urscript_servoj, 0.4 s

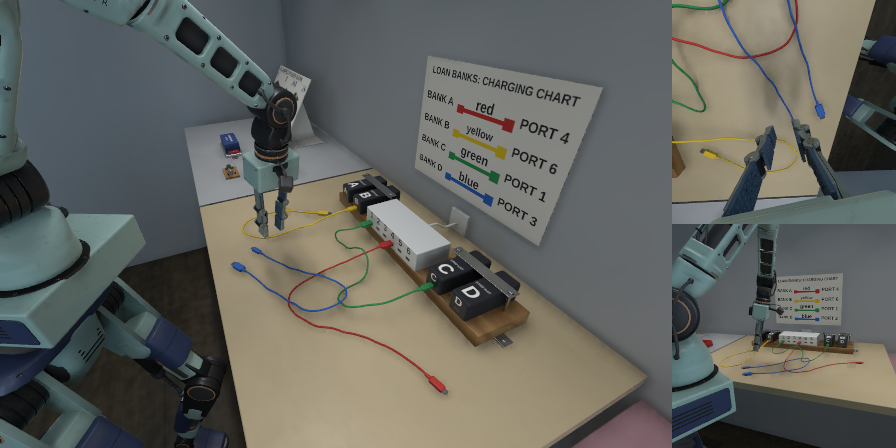R joints 17 36 54 115 -24 49 -87, 372 222 950, -16 12 -98, -69 -72 3, 30. Torso joints 379. Base. Camera 573 -384 1368, -7 82 -56, 100 7 -3
servoj([0.3047, 0.6288, 0.9505, 2.0146, -0.4167, 0.8551, -1.5202])
rq_move(199)
set_torso([0.379])
set_base([0.000, 0.000, 0.0000])

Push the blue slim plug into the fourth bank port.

servoj([0.2767, 0.7141, 0.9901, 2.0717, -0.4791, 0.8210, -1.6675])
set_base([0.000, 0.000, -0.0001])
